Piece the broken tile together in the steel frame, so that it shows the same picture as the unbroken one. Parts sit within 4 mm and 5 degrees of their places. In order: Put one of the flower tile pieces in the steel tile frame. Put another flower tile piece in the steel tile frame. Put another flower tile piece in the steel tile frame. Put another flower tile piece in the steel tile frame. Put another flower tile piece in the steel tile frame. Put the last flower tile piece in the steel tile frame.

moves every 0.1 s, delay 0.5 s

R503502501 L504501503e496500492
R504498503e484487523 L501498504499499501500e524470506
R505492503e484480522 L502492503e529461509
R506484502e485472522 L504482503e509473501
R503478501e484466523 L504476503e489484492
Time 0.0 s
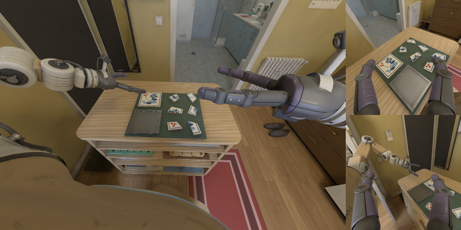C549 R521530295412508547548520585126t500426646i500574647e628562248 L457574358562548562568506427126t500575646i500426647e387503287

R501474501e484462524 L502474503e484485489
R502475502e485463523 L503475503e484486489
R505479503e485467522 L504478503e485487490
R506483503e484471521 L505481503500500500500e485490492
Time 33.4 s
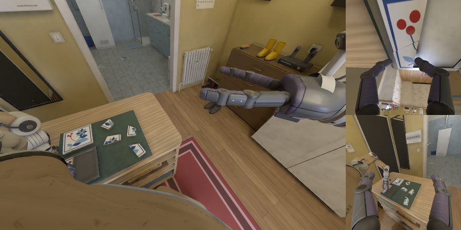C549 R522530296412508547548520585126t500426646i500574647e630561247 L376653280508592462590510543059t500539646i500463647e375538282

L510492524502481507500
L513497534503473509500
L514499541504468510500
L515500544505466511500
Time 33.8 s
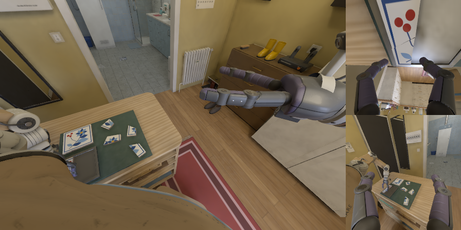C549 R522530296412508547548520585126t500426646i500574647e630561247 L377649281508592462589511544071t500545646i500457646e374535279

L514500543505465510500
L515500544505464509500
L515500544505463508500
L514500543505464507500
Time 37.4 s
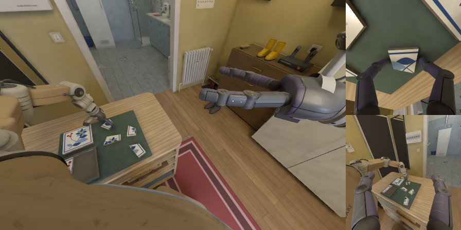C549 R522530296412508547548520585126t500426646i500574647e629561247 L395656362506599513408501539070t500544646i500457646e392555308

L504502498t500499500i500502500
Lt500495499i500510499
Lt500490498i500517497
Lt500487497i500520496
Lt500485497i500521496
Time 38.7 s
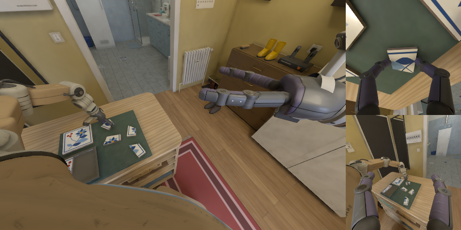C550 R522530296412508547548520585126t500426646i500574647e629561247 L395655362506599513408500539051t500533646i500465646e392554307

L502497444498482500500
L502500440498480499500
L502501440498480499500
L503501441498480499500
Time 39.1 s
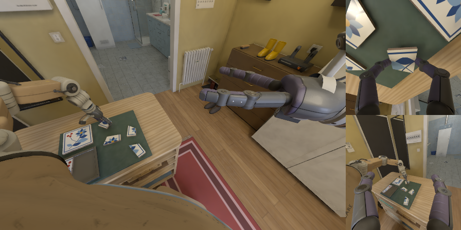C550 R522530296412508547548520585126t500426646i500574647e629561247 L395647357505599514406500533051t500533646i500465646e385548300

L503501441499480499500e489479466
L503501441499480499500
L503501441499480499500
L503502443499481499500
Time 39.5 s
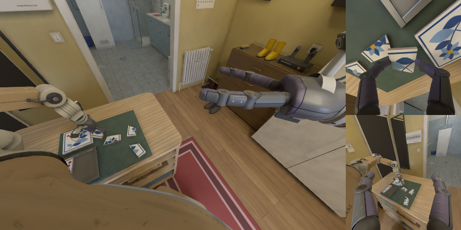C549 R522530296412508547548520585126t500426646i500574647e630561247 L394646333501599515400500507051t500533646i500465646e376539286

L503504450499483500500
L502506461500487500500
L502508475500491500500e498500489
L502507489499496500500
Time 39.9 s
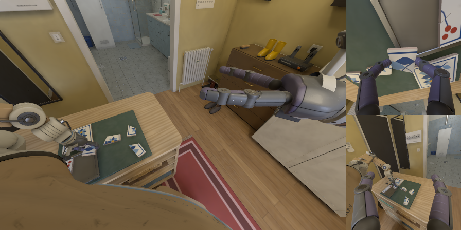C549 R522529296412508547548520585126t500426646i500574647e630561247 L394646308497599515402500478051t500533646i500465646e373531275

L504506497
hold
hold
hold
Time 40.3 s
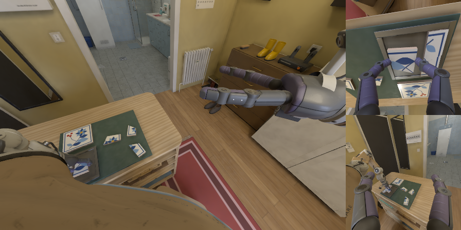C549 R522529296412508547548520585126t500426646i500574647e629561247 L393647288494599514410501457051t500533646i500465646e373528270

L503501502500499500500
hold
L503502502
L503503502
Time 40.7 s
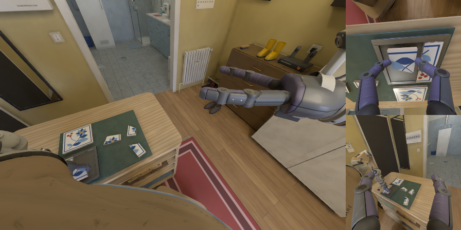C549 R522530296412508547548520585126t500426646i500574647e629561247 L393649286494599514411501455051t500533646i500465646e373530270

L503506502
L503508501499499500500
L502510501
L503510501500499500500
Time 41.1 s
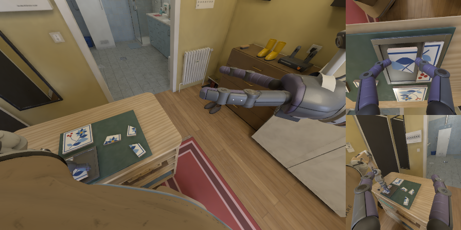C549 R522530296412508547548520585126t500426646i500574647e629561247 L393649286494599514411501455051t500533646i500465646e372530271

L504507500e501503508
L504504499e501501506
L504502499e501501504
Le500500500
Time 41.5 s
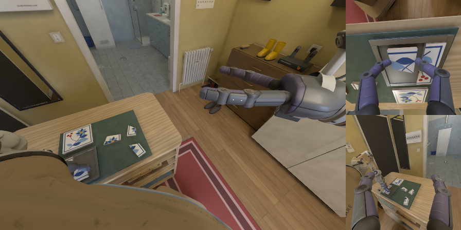C549 R522530296412508547548520585126t500426646i500574647e629561247 L392653287494599514411501454051t500533646i500465646e373532273

L503501500
L503501500
hold
hold
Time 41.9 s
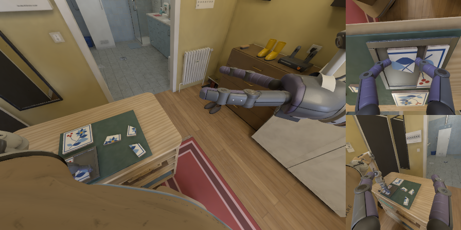C549 R522530296412508547548520585126t500426646i500574647e630561247 L393655286494599514411501454051t500533646i500465646e373534276

Lt500493499i500511498
Lt500501500i500501500
Lt500502500i500498500
Lt500504500i500496500
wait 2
Li500500501
Li500501500
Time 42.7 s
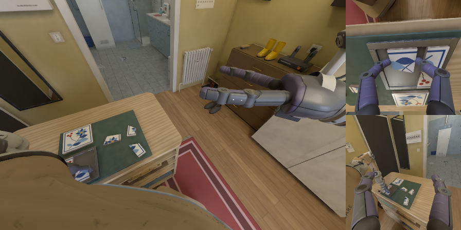C549 R522529296412508547548520585126t500426646i500574647e629561247 L393654286494599514411501454055t500535646i500464646e373534276

L503501501499500501500i500501500
L504500502499500502500
L505499502497499505500t500501500
L507497502495499508500
L507497502494499508500t500501500
L506497502495499507500
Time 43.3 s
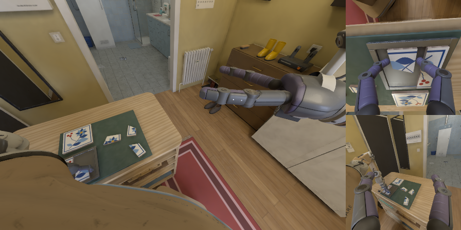C549 R522529296412508547548520585126t500426646i500574647e629561247 L393654286494599514411501454060t500538646i500461647e373534276

L504498500497499505500
L501499498
L498500497
L495500496
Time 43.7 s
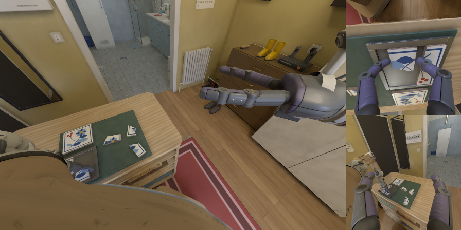C549 R522529296412508547548520585126t500426646i500574647e629561247 L393653286485598509412491454060t500539646i500461647e374537279

L495500496
L495500496
L497501498
L499501499
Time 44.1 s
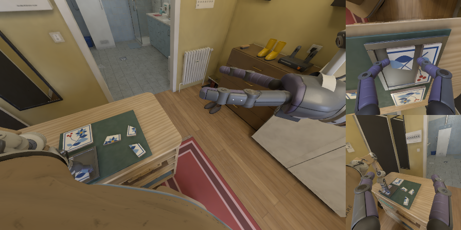C549 R522529296412508547548520585126t500426646i500574647e629561247 L392653285481598508412486454061t500539646i500461647e374538280

hold
hold
hold
hold
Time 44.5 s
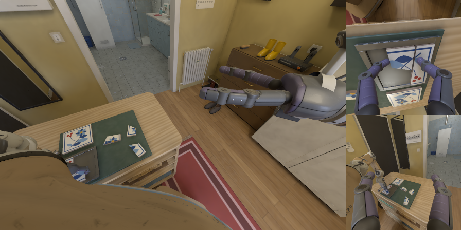C549 R522529296412508547548520585126t500426646i500574647e629561247 L388653283481598507412486454061t500539646i500461647e374535278

hold
L503501501
Li500502500
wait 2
L505500502
L507499503
L508495503i500503500
L509491503499500500500i500501500
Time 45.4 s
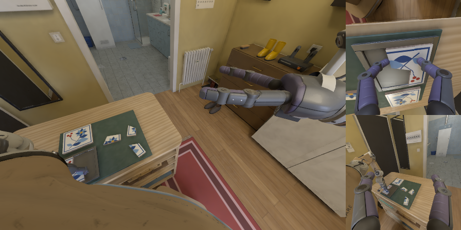C549 R522529296412508547548520585126t500426646i500574647e629561247 L388653283481598507412486454062t500539646i500460647e373535278

L509486504499501500500i500499500
L508485506498504499500
L510488513497511498500
L513493522496519496500
L517497531495527494500
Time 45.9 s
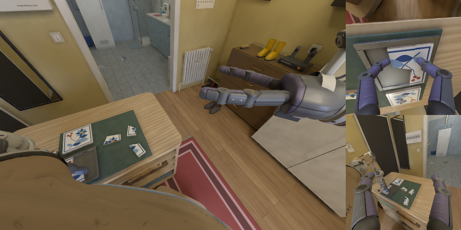C549 R522529296412508547548520585126t500426646i500574647e629561247 L389651284481598507412486454059t500539646i500462647e373534277

L518500535496532493500
L520500538498536493500
L520500539499536492500
L519500538500536492500
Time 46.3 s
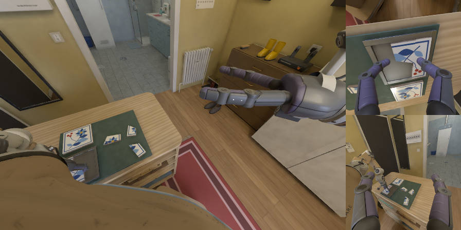C549 R522529296412508547548520585126t500426646i500574647e629561248 L391646288484598508407488466060t500539646i500462647e373530275

L519501538502536493500
L519501538504536493500
L519501538505536493500
L519501537506536493500
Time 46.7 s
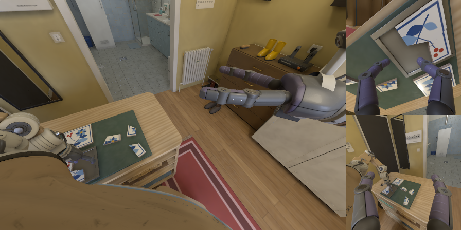C549 R522530296412508547548520585126t500426646i500574647e629561247 L397645302498600508401497514060t500539646i500461647e374532278

L518501535507534493500
L517502532507531494500
L514504526507524495500
L510505517505516497500
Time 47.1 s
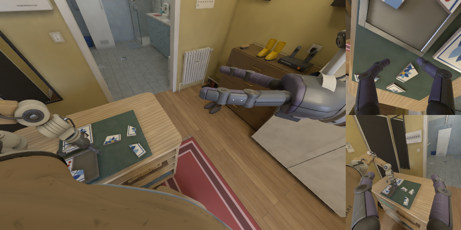C549 R522529296412508547548520585126t500426646i500574647e629561247 L404645318513599509422505562060t500539646i500461647e375536283

L507505509503508498500
L505504503
L503503500500500500500
hold
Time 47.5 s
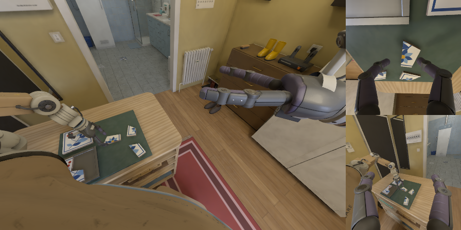C549 R522529296412508547548520585126t500426646i500574647e629561247 L410646332527596509459503591060t500539646i500461647e378542289

hold
hold
hold
hold
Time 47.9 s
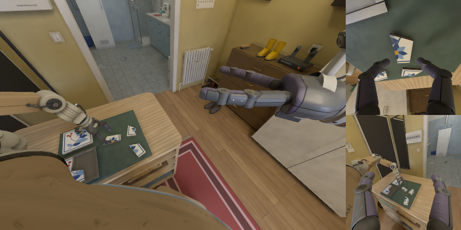C549 R522529296412508547548520585126t500426646i500574647e630561247 L411647336531595510470500595060t500539646i500461647e378543291

L505501500
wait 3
L503502500499500500500t500499500i500501500
L503505500
L504510500
